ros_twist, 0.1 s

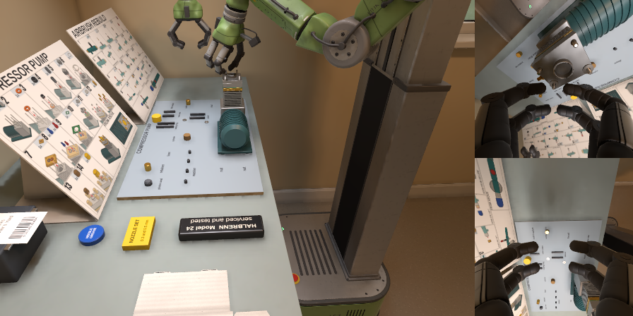R 489 -254 1009, 0 0 -100, -100 -1 0, 43, tips 18 -29 131, 18 30 132, -18 30 131, -18 -30 131. L 390 -66 992, 25 -19 -95, 60 80 -1, 23, tips 18 20 130, 18 -19 131, -18 -11 131, -18 12 130. Base. Camera 390 846 1278, -4 -83 -55, -100 5 0

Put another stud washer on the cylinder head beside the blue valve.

right_twist: {linear: {x: -0.018, y: 0.047, z: -0.040}, angular: {x: 0.05, y: 0.11, z: 0.26}}
right_gripper: {position: 0.027}
right_thumb: {thumb_x: 0.000, thumb_y: 0.000, thumb_z: 0.000}
right_index: {index_x: 0.000, index_y: -0.021, index_z: -0.001}
right_middle: {middle_x: 0.000, middle_y: -0.021, middle_z: -0.001}
right_ring: {ring_x: 0.000, ring_y: 0.024, ring_z: -0.001}
left_twist: {linear: {x: 0.047, y: 0.126, z: 0.085}, angular: {x: 0.14, y: 0.16, z: 0.01}}
left_gripper: {position: 0.017}
left_thumb: {thumb_x: 0.000, thumb_y: -0.016, thumb_z: -0.001}
left_index: {index_x: 0.000, index_y: 0.000, index_z: 0.000}
left_middle: {middle_x: 0.000, middle_y: -0.011, middle_z: 0.000}
left_ring: {ring_x: 0.000, ring_y: 0.000, ring_z: 0.000}
cmd_vel: {linear: {x: 0.000, y: 0.000}, angular: {z: 0.00}}
